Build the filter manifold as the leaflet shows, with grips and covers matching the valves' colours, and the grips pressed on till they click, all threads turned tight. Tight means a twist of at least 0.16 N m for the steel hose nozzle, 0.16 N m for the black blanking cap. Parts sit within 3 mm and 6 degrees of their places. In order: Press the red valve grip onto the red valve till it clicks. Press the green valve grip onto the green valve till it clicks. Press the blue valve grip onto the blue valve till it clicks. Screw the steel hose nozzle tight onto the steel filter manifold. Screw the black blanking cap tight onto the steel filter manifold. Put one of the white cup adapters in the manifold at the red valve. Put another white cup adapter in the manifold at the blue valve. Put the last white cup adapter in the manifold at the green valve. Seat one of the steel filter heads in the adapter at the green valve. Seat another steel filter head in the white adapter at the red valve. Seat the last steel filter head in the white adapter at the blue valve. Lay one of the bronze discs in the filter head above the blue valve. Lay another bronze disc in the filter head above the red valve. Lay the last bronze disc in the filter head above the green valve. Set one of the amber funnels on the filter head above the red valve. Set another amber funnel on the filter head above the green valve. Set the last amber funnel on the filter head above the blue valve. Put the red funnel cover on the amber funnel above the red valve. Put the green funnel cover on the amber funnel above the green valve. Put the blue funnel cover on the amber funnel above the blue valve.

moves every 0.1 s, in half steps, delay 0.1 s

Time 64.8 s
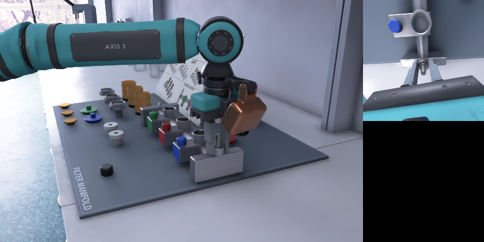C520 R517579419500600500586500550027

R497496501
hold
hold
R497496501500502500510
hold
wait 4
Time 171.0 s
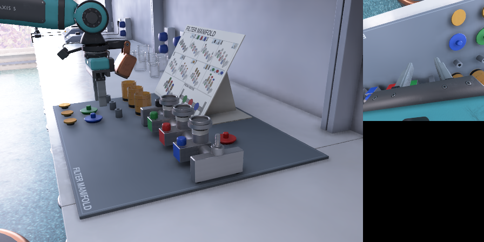C520 R433574489500600499461501592054

R383540574
R385546575
R391552571
R409556559
R431556544
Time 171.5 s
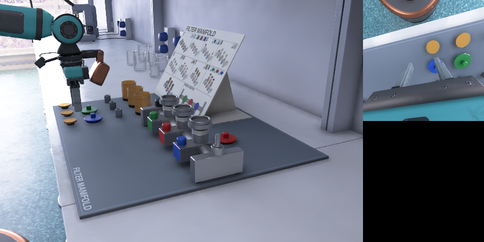C520 R414582502500600499461501592054

R458540528
hold
hold
hold
R498500499
hold
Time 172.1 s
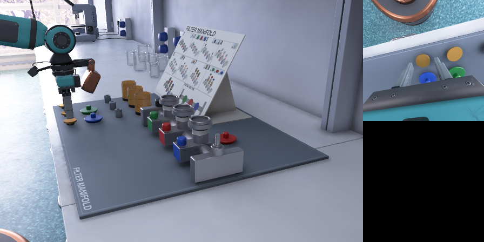C520 R409588505500600500461500592054

hold
R501508498
R502518496
R502524496
R499524497
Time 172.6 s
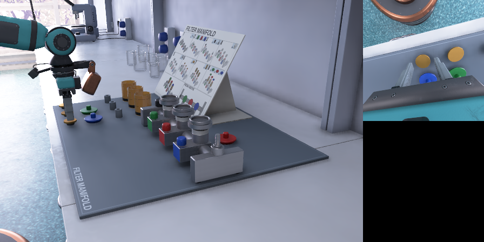C520 R409591505500600500461500592054

hold
hold
hold
hold
R500498500500500500481
